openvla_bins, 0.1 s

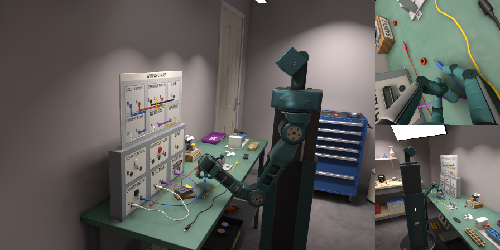R 99 273 1598, -1 61 79, -4 79 -61, 30, tips 0 29 107, 18 10 152, -18 10 152. Base. Camera 1504, 3 -98 -21

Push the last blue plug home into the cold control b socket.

128 131 134 128 130 128 51 128 128 128 128 128 128 128 128 128 128 128 128
